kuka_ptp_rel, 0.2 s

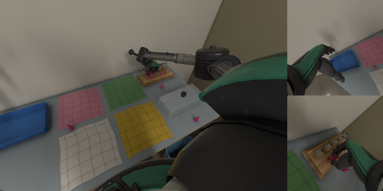R joints 65 48 -81 64 41 -76 100, 564 -460 70, 0 0 -100, 27 -96 0, 13, tips 15 31 124, 25 58 126, 6 61 125, -10 43 56, -22 42 51. L joints 54 26 -14 102 30 -109 18, 546 241 376, 0 0 -100, -100 0 0, 96, tips 15 12 123, 21 -106 124, 4 -106 125, -13 -107 122, -28 -104 102. Torso joints 358. Base. Head -36 49. Camera 77 -46 591, 51 -38 -77, -58 -81 2

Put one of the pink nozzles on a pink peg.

R: PTP_REL {A1 -0.27, A2 -0.42, A3 -0.05, A4 -0.44, A5 -0.16, A6 0.24, A7 0.22}
R: GRIP(0.1)
L: PTP_REL {A1 0.01, A2 0.00, A3 0.00, A4 -0.05, A5 0.00, A6 0.03, A7 -0.02}
